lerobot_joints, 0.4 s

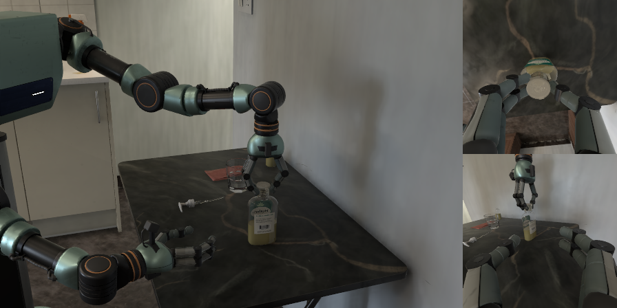R joints 27 -1 55 92 -67 -10, 642 -15 877, 38 92 -2, 92 -38 2, 63, tips 0 -41 146, 12 39 146, -12 39 146. L joints 64 0 36 0 -100 -148, 691 234 903, 0 0 -100, 85 53 0, 25, tips 0 21 145, 12 -22 146, -12 -20 146. Torso joints 682. Camera 1106 -795 1427, -41 83 -36, 90 45 1
{"right_j1.pos": 26.9, "right_j2.pos": -0.6, "right_j3.pos": 54.7, "right_j4.pos": 91.9, "right_j5.pos": -67.4, "right_j6.pos": -9.8, "right_grip.pos": 50, "right_thumb_x.pos": 0.0, "right_thumb_y.pos": -41.1, "right_thumb_z.pos": 145.5, "right_index_x.pos": 11.5, "right_index_y.pos": 39.4, "right_index_z.pos": 146.2, "right_middle_x.pos": -11.5, "right_middle_y.pos": 39.4, "right_middle_z.pos": 146.4, "left_j1.pos": 63.9, "left_j2.pos": -0.4, "left_j3.pos": 35.8, "left_j4.pos": -0.2, "left_j5.pos": -99.6, "left_j6.pos": -147.9, "left_grip.pos": 20, "left_thumb_x.pos": 0.0, "left_thumb_y.pos": 21.1, "left_thumb_z.pos": 144.8, "left_index_x.pos": 11.5, "left_index_y.pos": -21.9, "left_index_z.pos": 146.1, "left_middle_x.pos": -11.5, "left_middle_y.pos": -20.5, "left_middle_z.pos": 146.1, "t1.pos": 681.9}

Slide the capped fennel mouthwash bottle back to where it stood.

{"right_j1.pos": 26.9, "right_j2.pos": -0.6, "right_j3.pos": 54.7, "right_j4.pos": 91.9, "right_j5.pos": -67.4, "right_j6.pos": -9.8, "right_grip.pos": 52, "right_thumb_x.pos": 0.0, "right_thumb_y.pos": -42.3, "right_thumb_z.pos": 145.5, "right_index_x.pos": 11.5, "right_index_y.pos": 41.2, "right_index_z.pos": 146.2, "right_middle_x.pos": -11.5, "right_middle_y.pos": 41.3, "right_middle_z.pos": 146.3, "left_j1.pos": 63.9, "left_j2.pos": -0.4, "left_j3.pos": 35.9, "left_j4.pos": -0.2, "left_j5.pos": -99.7, "left_j6.pos": -147.9, "left_grip.pos": 27, "left_thumb_x.pos": 0.0, "left_thumb_y.pos": 25.9, "left_thumb_z.pos": 145.0, "left_index_x.pos": 11.5, "left_index_y.pos": -26.6, "left_index_z.pos": 146.2, "left_middle_x.pos": -11.5, "left_middle_y.pos": -25.2, "left_middle_z.pos": 146.3, "t1.pos": 681.9}
